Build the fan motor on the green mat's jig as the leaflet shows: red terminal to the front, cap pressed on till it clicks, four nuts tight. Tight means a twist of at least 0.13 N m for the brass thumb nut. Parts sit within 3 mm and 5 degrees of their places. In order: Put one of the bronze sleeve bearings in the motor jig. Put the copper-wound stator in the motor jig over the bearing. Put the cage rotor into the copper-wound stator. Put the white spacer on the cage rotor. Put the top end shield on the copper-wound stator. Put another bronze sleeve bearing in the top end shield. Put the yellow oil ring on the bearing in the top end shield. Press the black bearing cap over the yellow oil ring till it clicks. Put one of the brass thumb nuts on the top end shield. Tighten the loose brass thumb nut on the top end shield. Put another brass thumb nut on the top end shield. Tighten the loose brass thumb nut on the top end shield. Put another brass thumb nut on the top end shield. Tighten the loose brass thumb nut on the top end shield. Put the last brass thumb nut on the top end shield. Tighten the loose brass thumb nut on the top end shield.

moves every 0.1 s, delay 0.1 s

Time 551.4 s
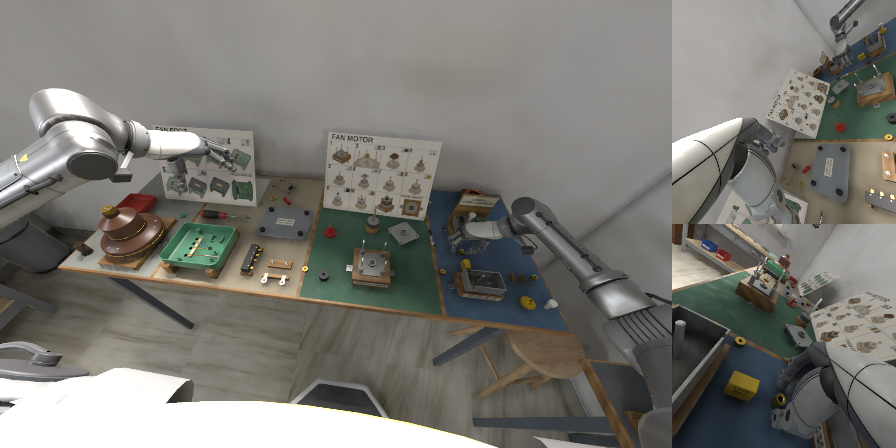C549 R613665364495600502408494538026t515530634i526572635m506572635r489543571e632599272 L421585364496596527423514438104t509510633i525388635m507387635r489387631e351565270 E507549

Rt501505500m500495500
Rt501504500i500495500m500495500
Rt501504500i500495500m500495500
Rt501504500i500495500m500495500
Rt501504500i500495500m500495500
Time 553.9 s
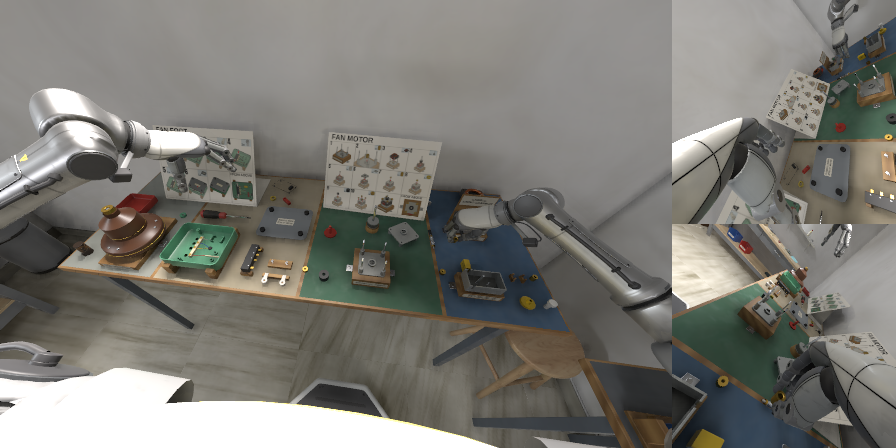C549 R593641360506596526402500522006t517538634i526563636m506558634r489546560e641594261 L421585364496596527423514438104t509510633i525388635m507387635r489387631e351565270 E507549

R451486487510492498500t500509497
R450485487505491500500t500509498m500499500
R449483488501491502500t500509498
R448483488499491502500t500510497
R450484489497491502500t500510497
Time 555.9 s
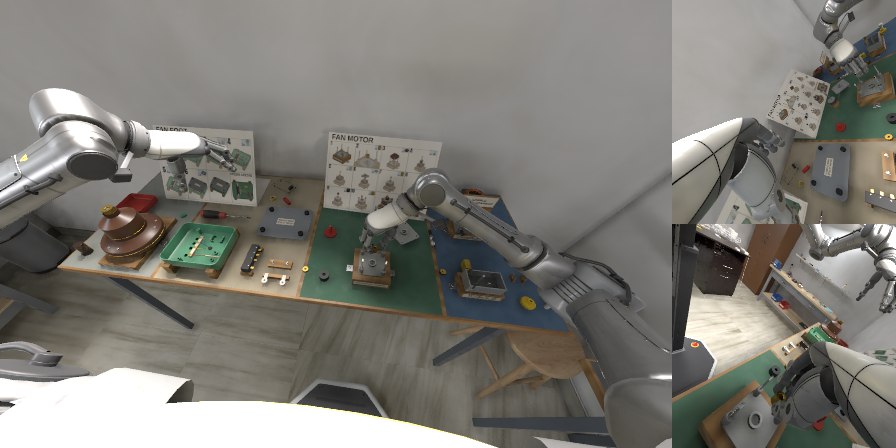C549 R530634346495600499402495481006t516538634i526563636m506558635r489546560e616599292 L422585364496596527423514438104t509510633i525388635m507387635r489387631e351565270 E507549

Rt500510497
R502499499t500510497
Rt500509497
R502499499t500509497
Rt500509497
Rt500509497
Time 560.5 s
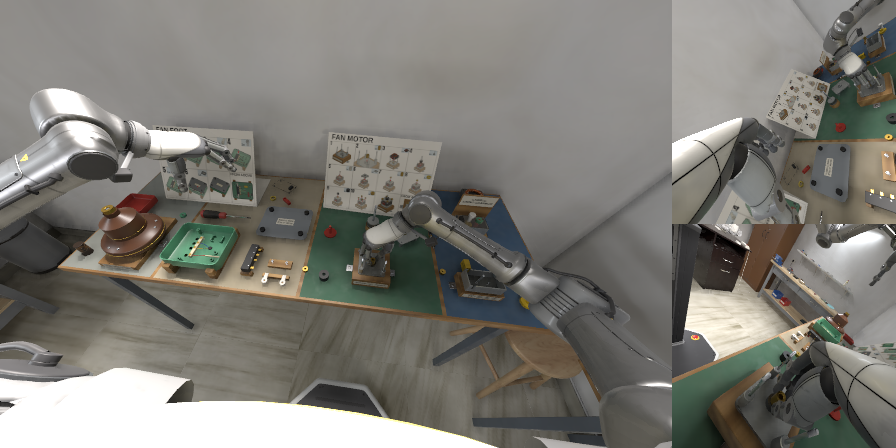C549 R530652347494600500402494482006t516538634i526563636m506558635r489546560e613606288 L421585364496596527423514438104t509510633i525388635m507387635r489387631e351565270 E507549

R501501499t499509497
R502500500t499509497
R502500501t499510497
R501500501t499509497
R499501501t499509497
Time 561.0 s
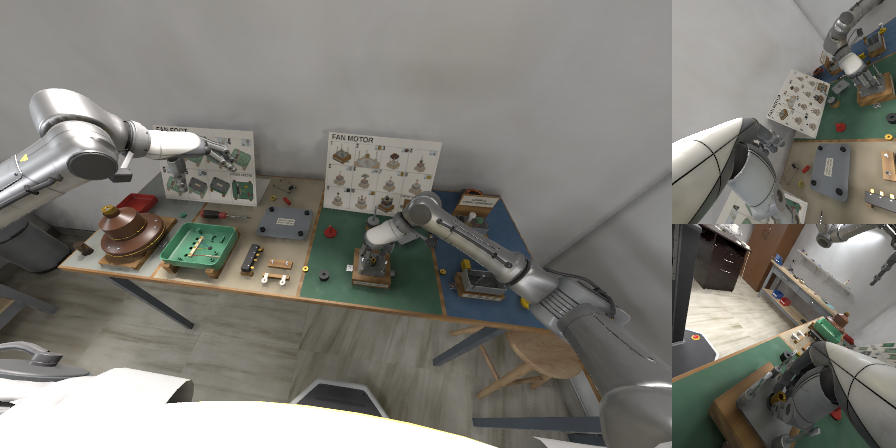C549 R531652347494600500402494482006t516538634i526563636m506558635r489547560e613606288 L422585364496596527423514438104t509510633i525388635m507387635r489387631e351565270 E507549

R498501500t499509497
R499501499t499509497
R500501499t499509497
R500502499t499509497
Rt499509497
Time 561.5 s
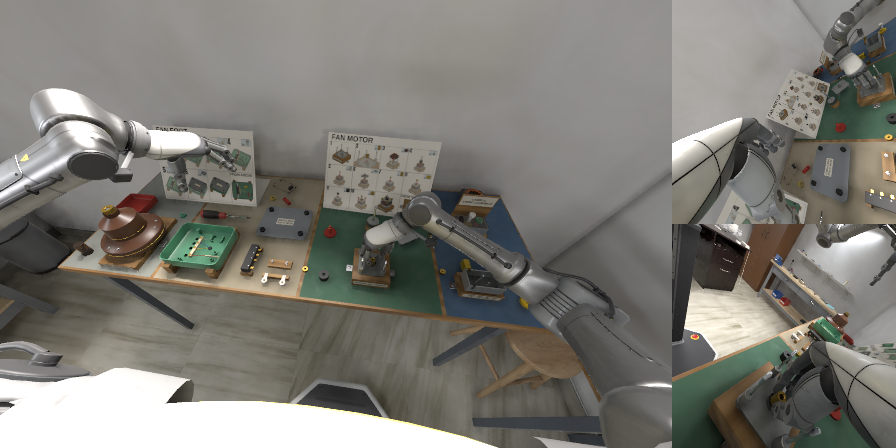C549 R530652347494600500402494482006t516538634i526563635m506558635r489546560e613606288 L421585364496596527423514438104t509510633i525388635m507387635r489387631e351565270 E507549

R500503500t499509497
Rt499509498
Rt499509498
Rt499509498
Rt499509497
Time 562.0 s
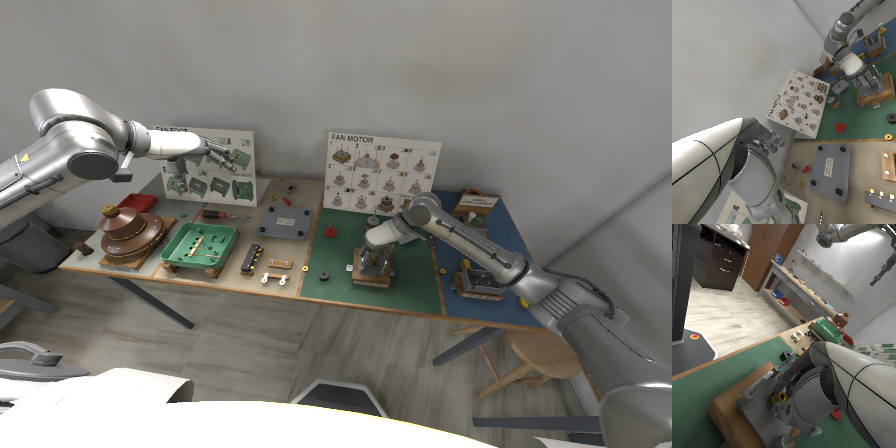C549 R530653347494600500402494482006t516538634i526563635m506558635r489546560e613607288 L421585364496596527423514438104t509510633i525388635m507387635r489387631e351565270 E507549

Rt499509497
Rt499509497
Rt499509497
R500499499500500500500t499509497
Rt499509497
Rt499509498
R501500499t499509498
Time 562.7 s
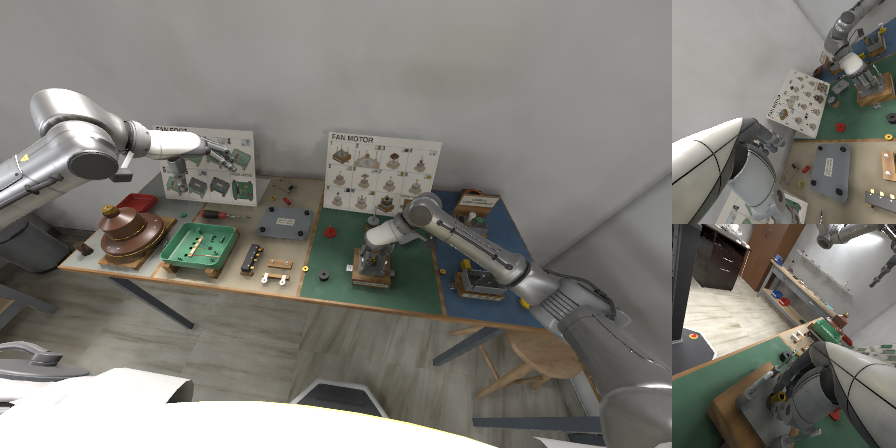C549 R530652347493600501402494482006t516538634i526563635m506558635r489547560e614607287 L421585364496596527423514438104t509510633i525388635m507387635r489387631e351565270 E507549

R501499499500500500500t499509498
Rt499509497
Rt499509497
Rt499509497
Rt499509497
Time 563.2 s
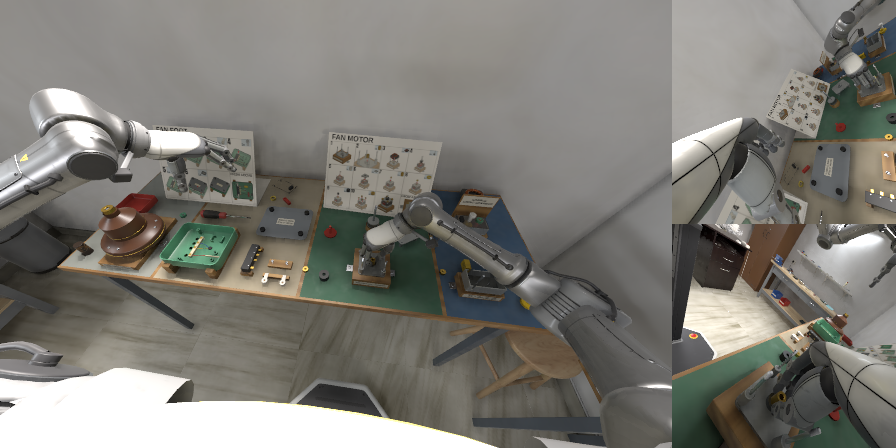C549 R530652347493600501402494482007t516538634i526563635m506558635r489547560e614607287 L422585364496596527423514438104t509510633i525388635m507387635r489387631e351565270 E507549

Rt500504499i499497499
Rt500499500i500501500m500501500
hold
Rm500501500
Rt500499500i500501500m500501500
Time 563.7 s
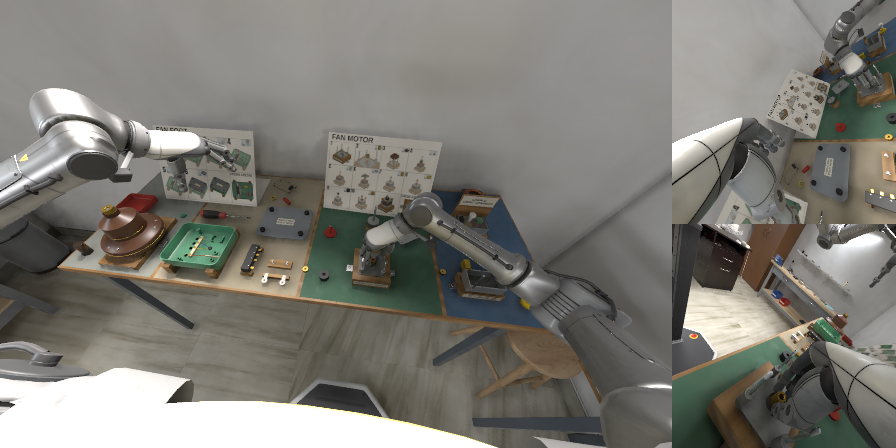C549 R530652347493600501402494482009t516536634i526564636m506559635r489547560e614607287 L422585364496596527423514438104t509510633i525388635m507387635r489387631e351565270 E507549

Rt500498500m500502500
Rt499495500i500505500m500507500r500499501
Rt499495500i500506500m500511500r500497504
Rt500497500i500504500m500508500r500496507
Rr500498510
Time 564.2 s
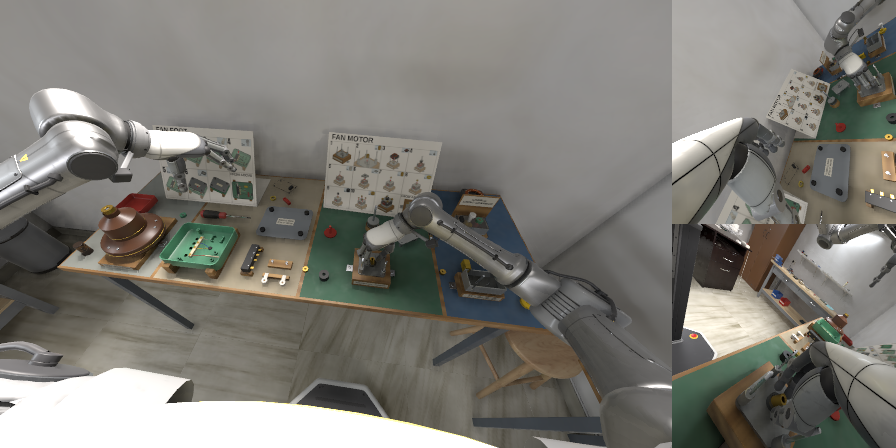C549 R531652347493600501402494482023t515531634i526570636m506570635r489543564e614607287 L422585364496596527423514438104t509510633i525388635m507387635r489387631e351565270 E507549

Rr500500509
Rr500500507
Ri499500500r500501506
hold
Rr500502502
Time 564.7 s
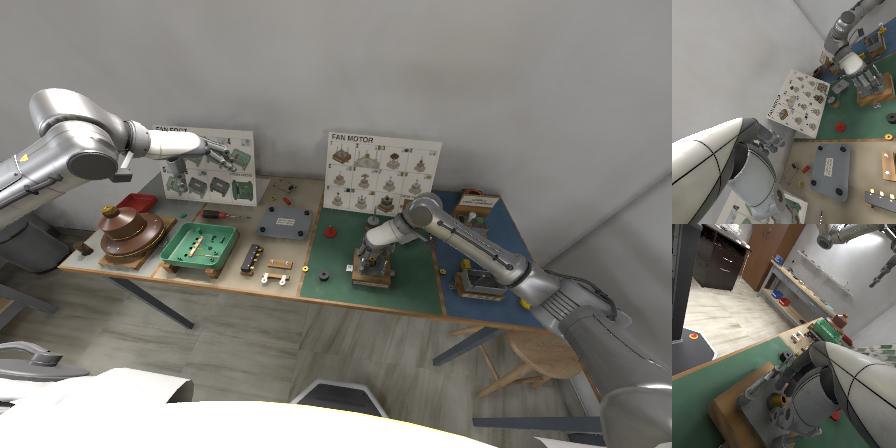C549 R530652347493600501402494482023t515531634i525570636m507570635r489543576e614607287 L422585364496596527423514438104t509510633i525388635m507387635r489387631e351565270 E507549

hold
Rr500502500
R500497499499500499500r500501499
R500494500498500499500
R500486500498500499500r500500498
R501476500
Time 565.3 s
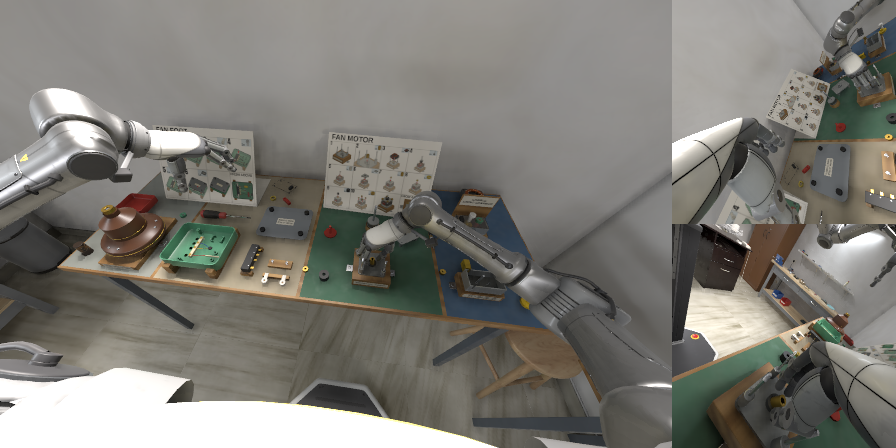C549 R530651347494600500402494482023t515531634i525570636m507570635r489545575e614605289 L422585364496596527423514438104t509510633i525388635m507387635r489387631e351565270 E507549

R501467500r500499498
R501463499r501498497
R501466499
R501474499r500499498
R501483499
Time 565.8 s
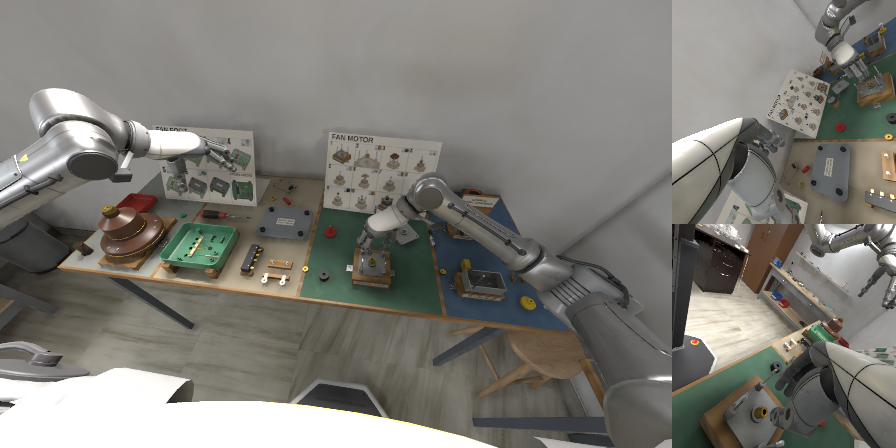C549 R530635347495600499402495482023t515531634i525570636m507570635r490543572e616598292 L422585364496596527423514438104t509510633i525388635m507387635r489387631e351565270 E507549

hold
hold
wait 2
R500499498
hold
hold
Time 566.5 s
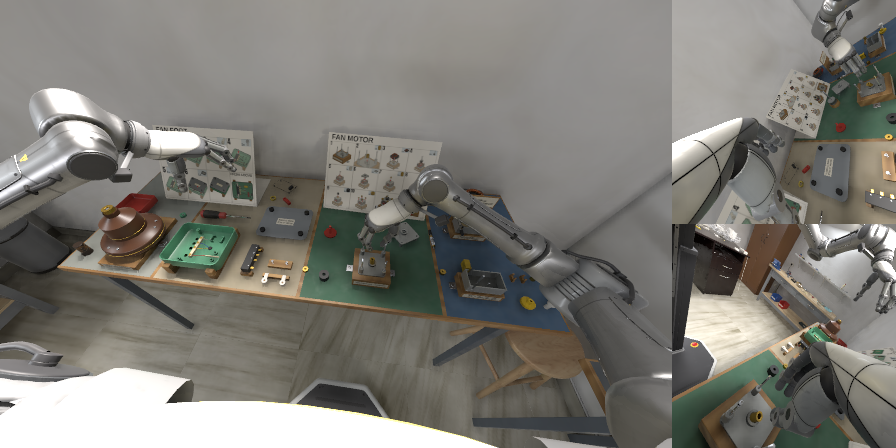C549 R530632347495600499402495482023t515531634i525570636m507570635r489543571e616598293 L422585364496596527423514438104t509510633i525388635m507387635r489387631e351565270 E507549

R500500499500501500500
R500500499500504500500t500499500i500501500m500501500
R501499499500507500500
R501499498500512500500
R501500498500515499500
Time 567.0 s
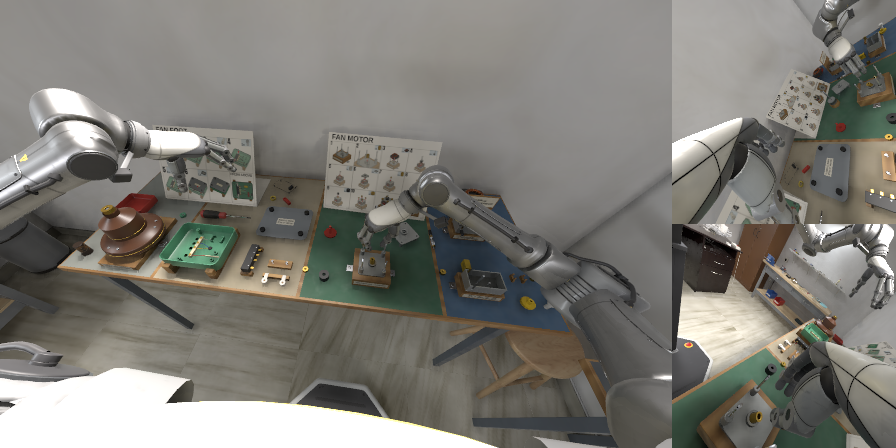C549 R530632347495600499400495492025t515530634i525571636m507571635r489543571e617599291 L422585364496596527423514438104t509510633i525388635m507387635r489387631e351565270 E507549

R501500498500518499500
R501500499500519500500
R500500499500520500500
R500500498501520500500
R500500498501520499500
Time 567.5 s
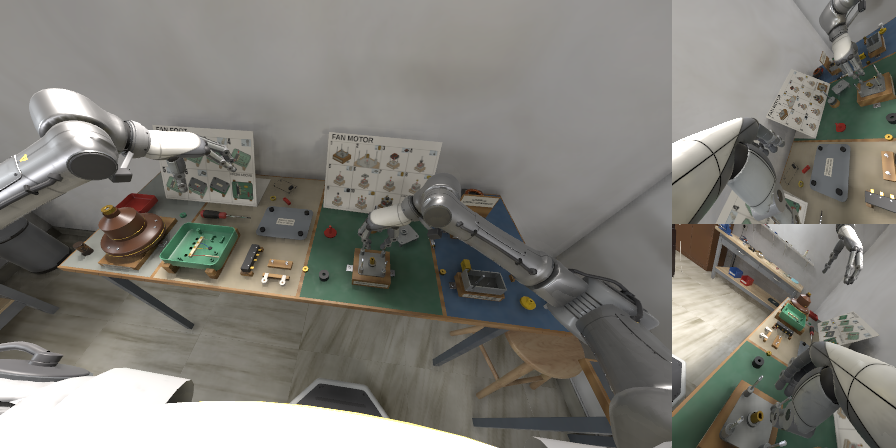C549 R530633347496600500404496526025t515530634i525571636m507571635r489543571e619604285 L422585364496596527423514438104t509510633i525388635m507387635r489387631e351565270 E507549

R501501498501519500500
R501501499501519500500
R501500498500520500500
R500500498500520499500
R500500498501520499500
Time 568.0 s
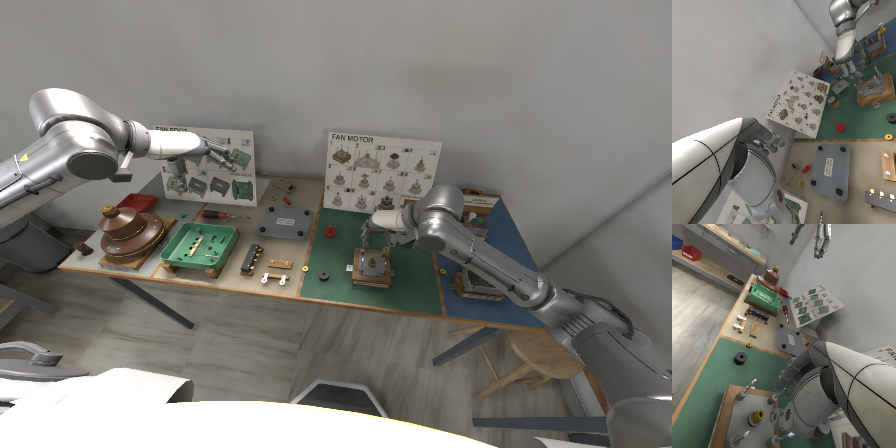C549 R530633347497600501419497559025t515530634i525571636m507571635r489543571e617611279 L422585364496596527423514438104t509510633i525388635m507387635r489387631e351565270 E507549

R500501498501519500500
R500500499501519500500
R500500499501520500500
R500500498501520499500
R500502498500519499500
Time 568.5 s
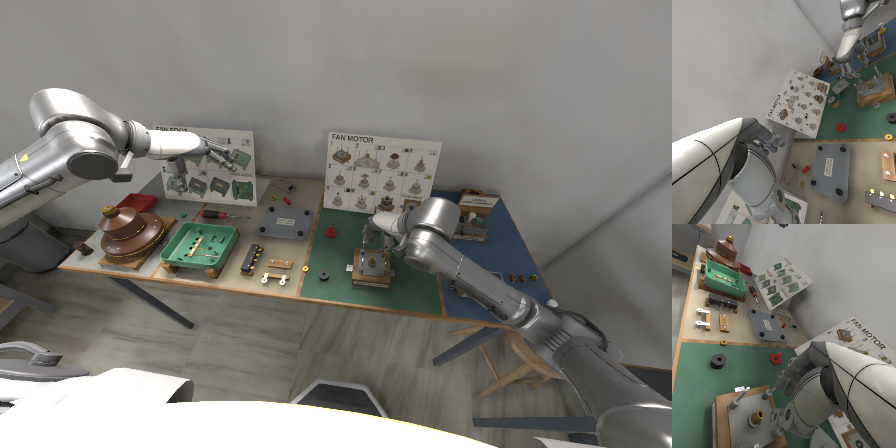C549 R530633347497600504445496583025t515530634i525571636m507571635r489543571e610620275 L422585364496596527423514438104t509510633i525388635m507387635r489387631e351565270 E507549

R500501498501519500500
R500501499501520500500
R500502498501519499500
R501508498500516499500
R501515498500513499500
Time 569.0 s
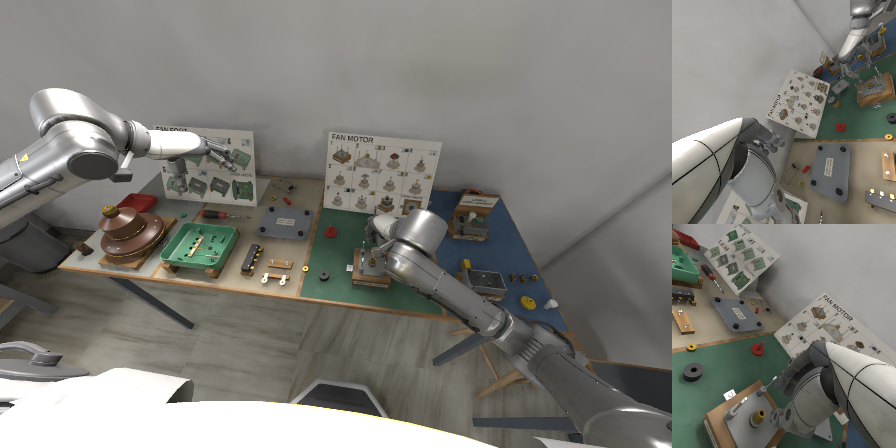C549 R530635346499600505476495597025t515530634i525571636m507571635r489543571e600627273 L422585364496596527423514438104t509510633i525388635m507387635r489387631e351565270 E507549

R501520499
R500522499501502500500
R501519499
R501513498500500500500
R501506499
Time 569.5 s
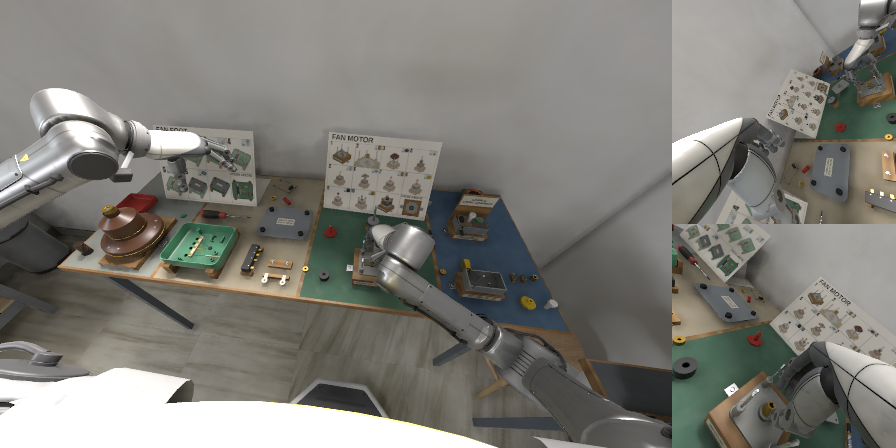C549 R530645346499600505482495598025t515530634i525571636m507571635r489543571e599630268 L422585364496596527423514438104t509510633i525388635m507387635r489387631e351565270 E507549

hold
hold
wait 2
R501505499
R501510499
R501514499
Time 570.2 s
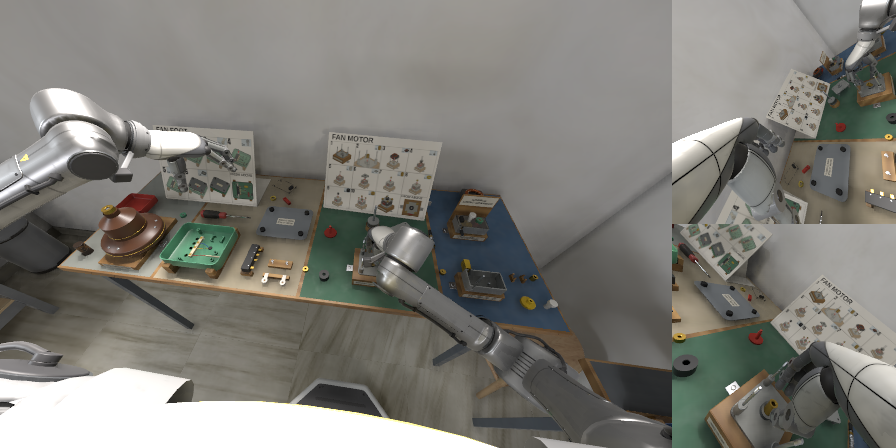C549 R530647347499600505482495598025t515530634i525571636m507571635r489543571e599631267 L422585364496596527423514438104t509510633i525388635m507387635r489387631e351565270 E507549

R501513499
R501510499
R501507499
hold
hold
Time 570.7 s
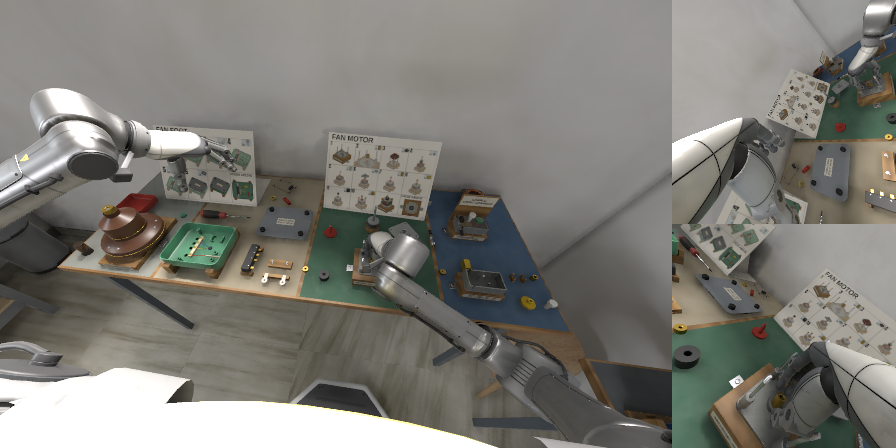C549 R530653347499600505482495598025t515530634i525571636m507571635r489543571e599632264 L422585364496596527423514438104t509510633i525388635m507387635r489387631e351565270 E507549

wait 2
Rt500502500i500497500m500498500
Rt501505500i500494500m500495500
Rt501505500i500494500
Rt501505500i500494500m500495500
Rt501504500i500494500m500495500
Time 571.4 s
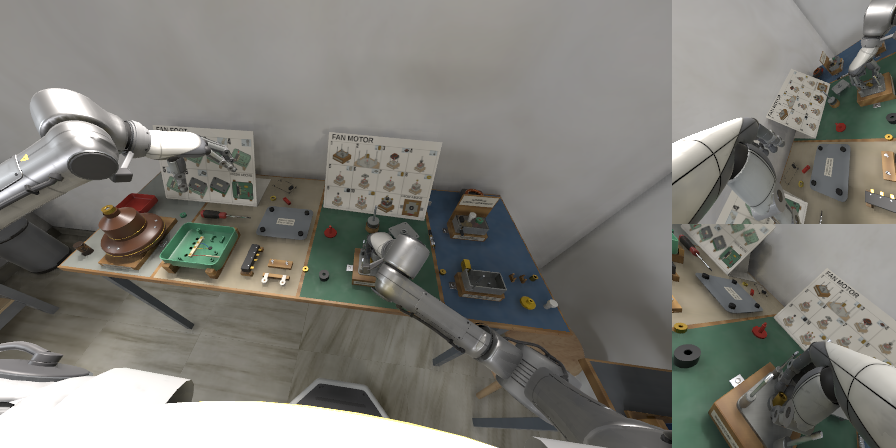C549 R530653347499600505482495598015t516534634i525565636m506566635r489543571e599632264 L422585364496596527423514438104t509510633i525388635m507387635r489387631e351565270 E507549

Rt501504500i500494500m500495500
Rt500499500i500498499m500495500
Rt500504499i500497499m500499499
Rt501507498i499497498m500499498r500501497
Rt501506498m500500499r500500497
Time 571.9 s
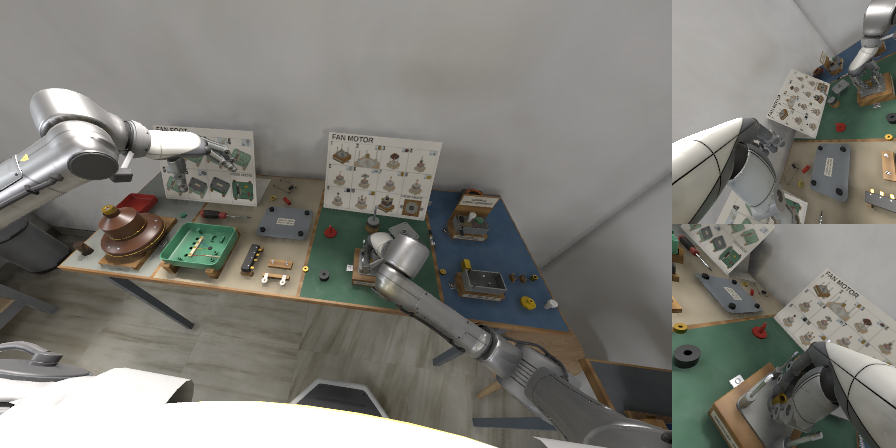C549 R530652347499600505482495598010t516536634i526561636m507562636r489543571e599632264 L422585364496596527423514438104t509510633i525388635m507387635r489387631e351565270 E507549

Ri499497499m500498499r500500497
Rr500501497
hold
Rt500506499i500496499m500497499
R501498499t501507499r500500498
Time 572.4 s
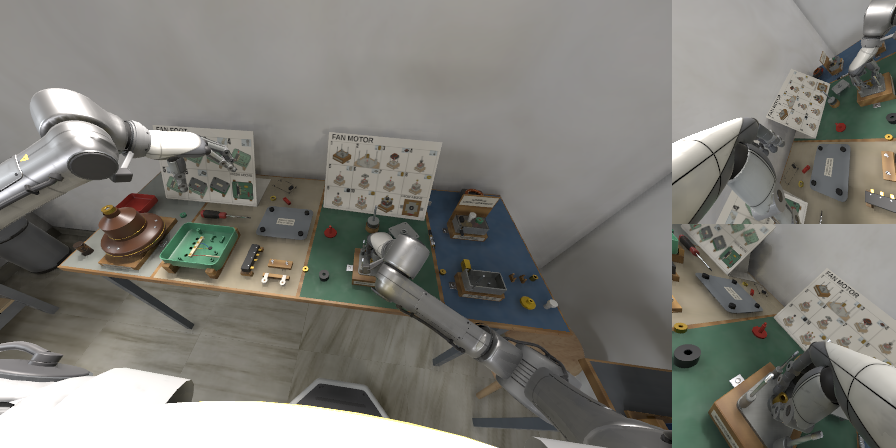C549 R530653347499600505482495598009t516537634i526561636m507563635r489545566e599632264 L422585364496596527423514438104t509510633i525388635m507387635r489387631e351565270 E507549

R501496499t501508498i499496499r500501498
R501495499t501508498i499496499m500497499r500501498
R501495499t501508498r500501498
Rt501508498
Rt501508498
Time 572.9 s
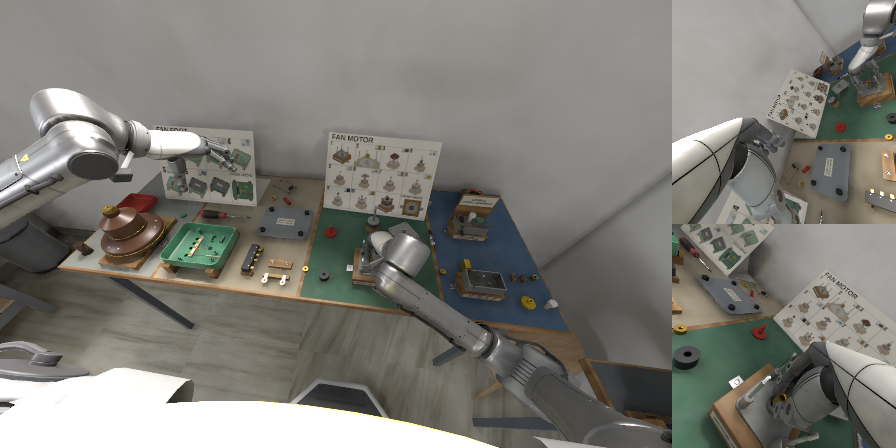C549 R530651347499600505482495598008t516537634i526561636m507563635r489546563e599632265 L422585364496596527423514438104t509510633i525388635m507387635r489387631e351565270 E507549

Ri499495498m500496498r500500499
hold
Rt501508497
hold
Rr500501499
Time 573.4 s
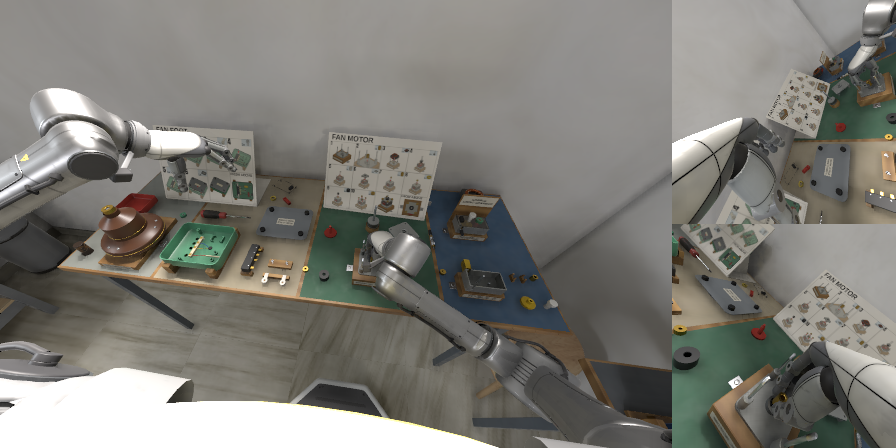C549 R530651347499600505482495598008t516537634i526560635m507562635r489546562e599632265 L422585364496596527423514438104t509510633i525388635m507387635r489387631e351565270 E507549

Rt501509498
R500499499501500500500t501509498
R501499499503501501500t501509498
R501499498506501502500
R501500498507501502500
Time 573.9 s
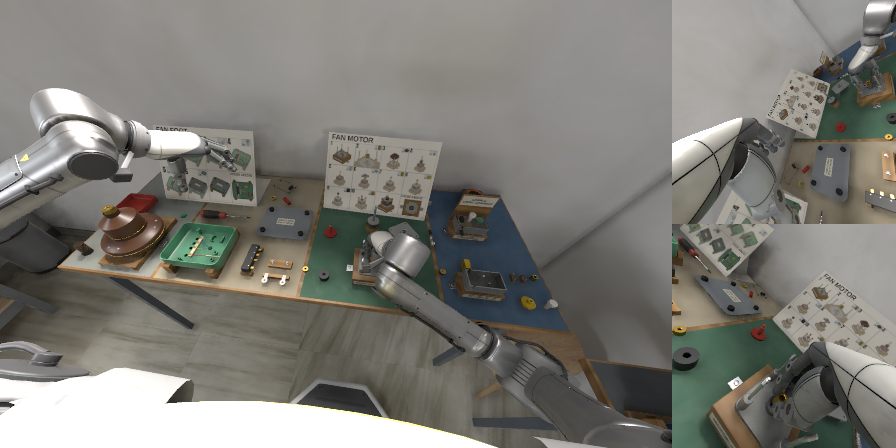C549 R530651347499600508483492598008t516537634i526560635m507562635r489547561e599633262 L422585364496596527423514438104t509510633i525388635m507387635r489387631e351565270 E507549

R501501498507501501500
R501502498505501501500
hold
R501501499
R501502500
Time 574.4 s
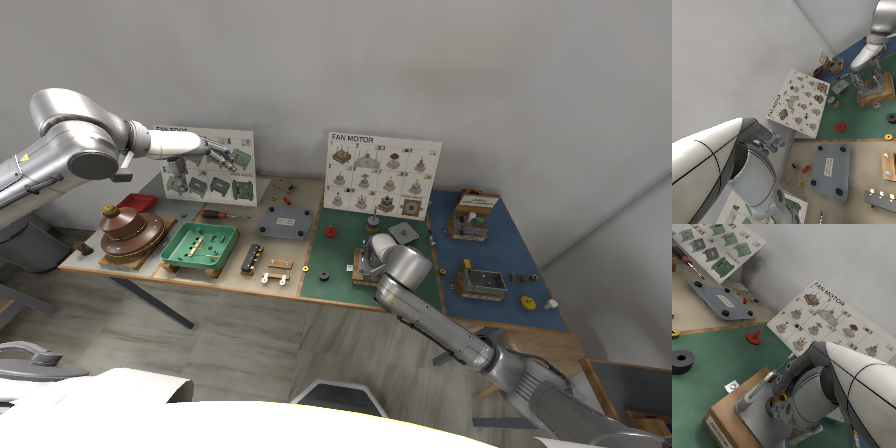C549 R530651347497599516484484597008t516537634i526560635m507562635r489547561e599634259 L422585364496596527423514438104t509510633i525388635m507387635r489387631e351565270 E507549

R500502499
hold
R500501498
R501501498
R502501499
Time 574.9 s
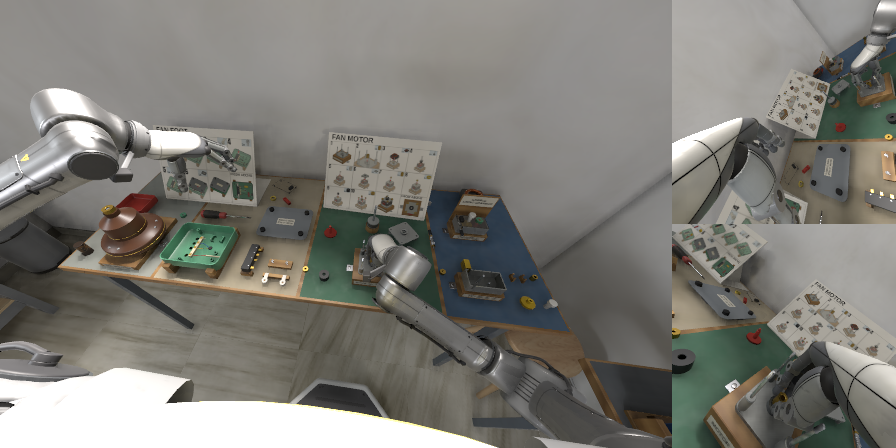C549 R530652347497599516484484597008t516537634i526560635m507562635r489547561e599634258 L422585364496596527423514438104t509510633i525388635m507387635r489387631e351565270 E507549

hold
R502501500
R501501501
R500502500
hold
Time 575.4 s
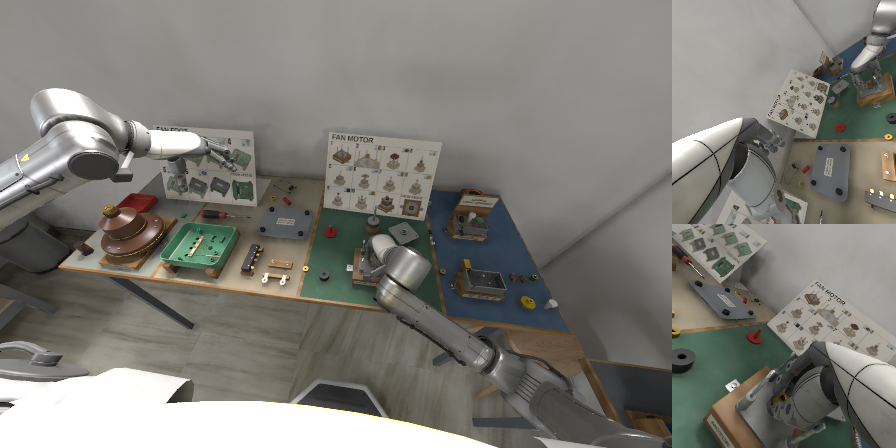C549 R530652347497599516484484597008t516537634i526560635m507562635r489547561e599634259 L422585364496596527423514438104t509510633i525388635m507387635r489387631e351565271 E507549

hold
R501503499
hold
R501504499
hold
R501505500
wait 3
R501499500
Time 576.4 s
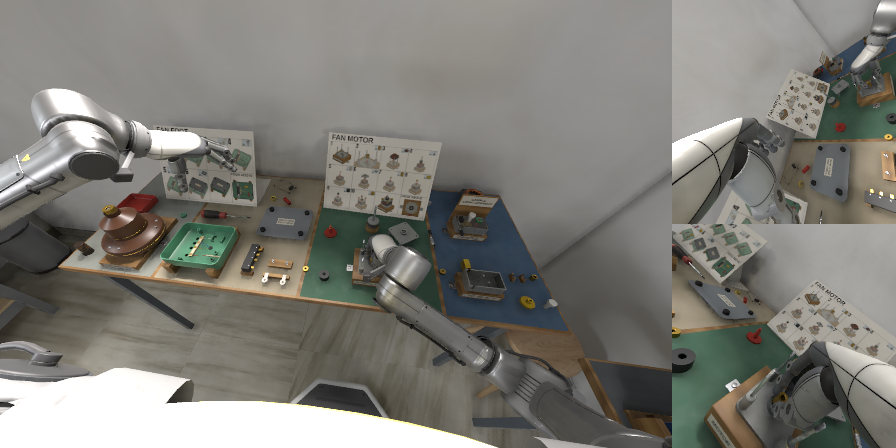C549 R530652347497599516484484597007t516537634i526560635m507562635r489547561e599634259 L422585364496596527423514438104t509510633i525388635m507387635r489387631e351565271 E507549

R501491499
R501479499
R500467499t502510497m500497500
R500457499e500490525
R503454498
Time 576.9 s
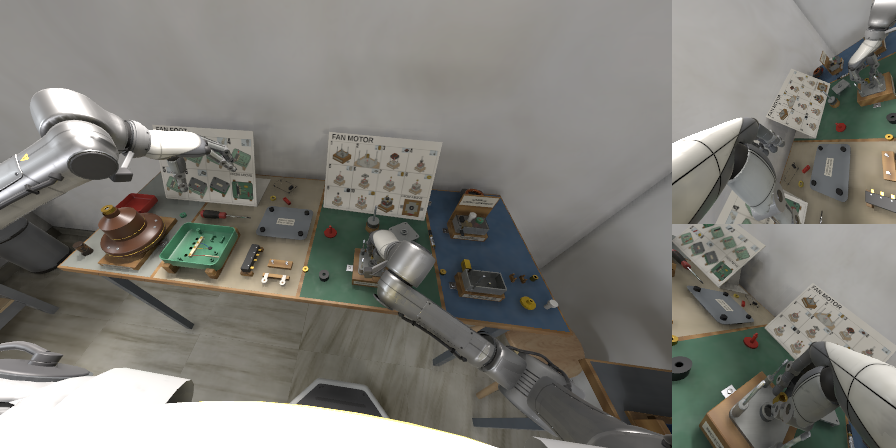C549 R530643347497599516484484597008t516538634i526560635m507563636r489547561e599632264 L422585364496596527423514438104t509510633i525388635m507387635r489387631e351565270 E507549

R518464497499500499500
R535478496498500499500
R546490494497500499500
R549498492497500500500
R549505493497500500500t502509497m499496498
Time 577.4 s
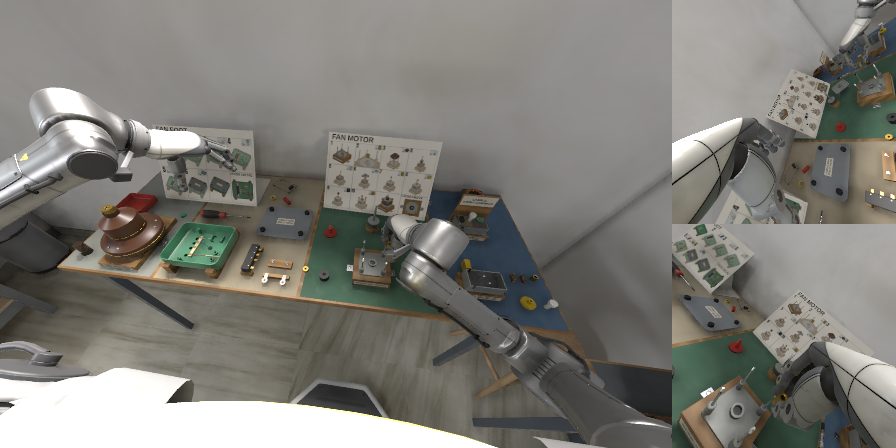C549 R544630345498599513484486598007t516538634i526561635m507563636r489547561e611626262 L422585364496596527423514438104t509510633i525388635m507387635r489387631e351564270 E507549

R545514494497500499500
R532527495
R519540497e508503470
R508548498500501500500e498508474
R503548498
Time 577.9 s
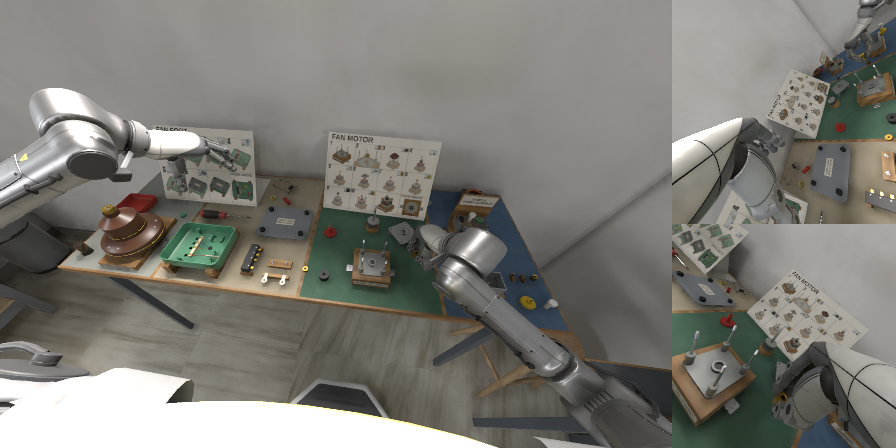C549 R561643343498600510484490598007t517538634i526561635m506562636r489547561e619625247 L421585364496596527423514438104t509510633i525388635m507387635r489387631e351565270 E507549

R500544498
R500537499
R499527499
R500518499
R500511499
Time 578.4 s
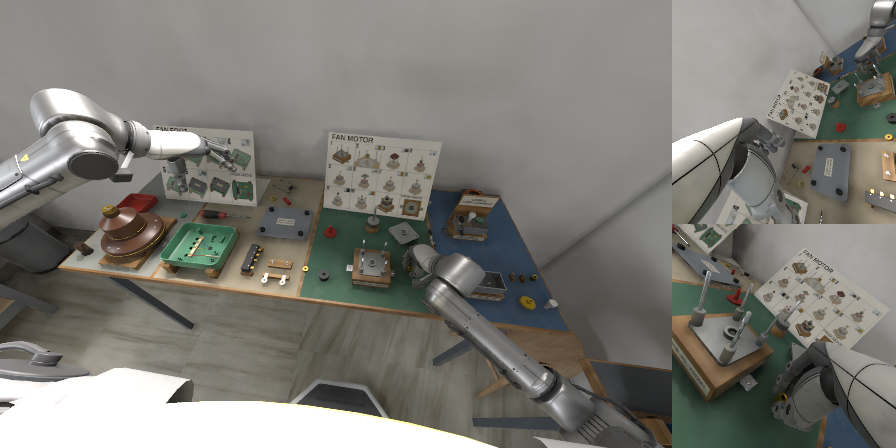C549 R561663343498600510484490598007t517538634i526561635m506562636r489547561e615630240 L422585364496596527423514438104t509510633i525388635m507387635r489387631e351565270 E507549

R500507499
R500504499
R501502499
R501501499
hold
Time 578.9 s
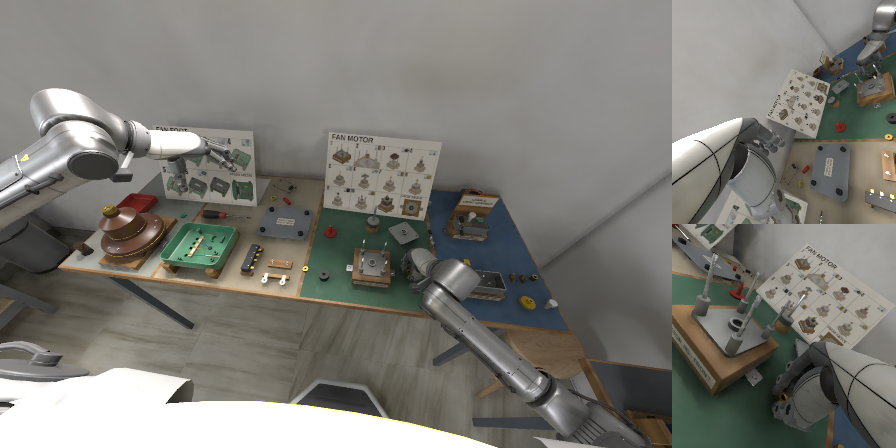C549 R561666343498599510484490598007t517538634i526561635m506562636r489547561e614631240 L422585364496596527423514438104t509510633i525388635m507387635r489387631e351565270 E507549

hold
Rt501504499i499497499m500498499
Rt500499500i500499500m500499500
Ri500501500m500501500
Rt500499500
Rt500499500i500501500m500501500
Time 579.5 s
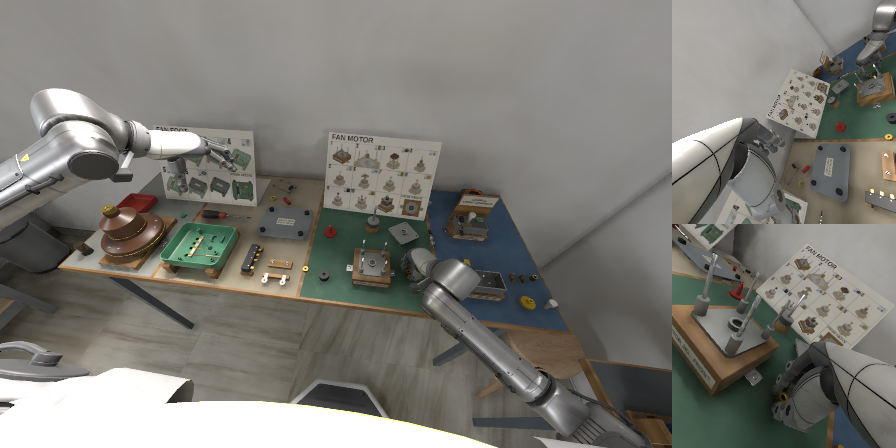C549 R561666343498599510484490598009t516537634i527562636m506564636r489547561e614631240 L422585364496596527423514438104t509510633i525388635m507387635r489387631e351565270 E507549

Rt500498500i500501500m500501500
Rt499494500i500505499m500506499r500500501
Rt498489500i499512499m500510499r500498505
Rt498487501i499510500m500508500r500497507
Rt498487501i499505500m501503500r500498507
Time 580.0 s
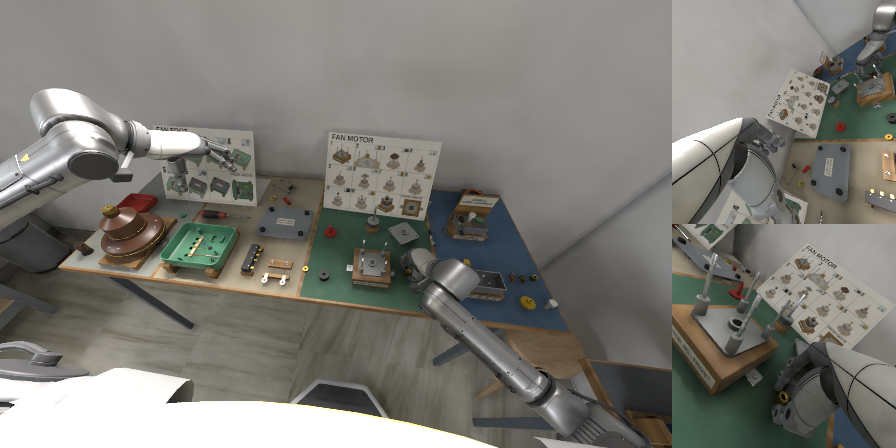C549 R561666343498599510484490598025t515531633i526573635m506573635r489545565e614631240 L422585364496596527423514438104t509510633i525388635m507387635r489387631e351565270 E507549

Rt498489501r500499505
Ri500499500
Rr500500502
Rt499494501r500500501
hold
Rt499495502
hold
R501500499
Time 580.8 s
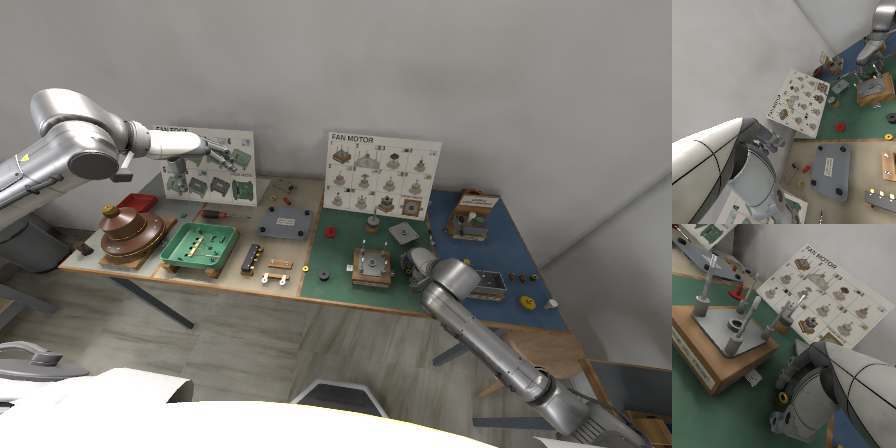C549 R561665343498599510484490598031t515526634i526573635m507573635r489544571e614631240 L422585364496596527423514438104t509510633i525388635m507387635r489387631e351565270 E507549

R501498499t499495501
R501497499t499496501
R501497499
Rt501504499
Rt501507499
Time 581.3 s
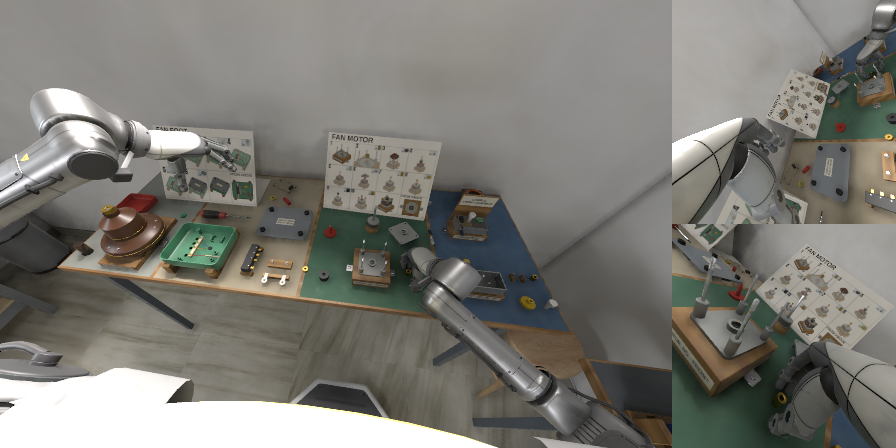C549 R561664343498600510484490598034t514523635i526573635m507573635r489544571e614630240 L422585364496596527423514438104t509510633i525388635m507387635r489387631e351565270 E507549

hold
hold
hold
R501499500498499500500
R500499501497499500500
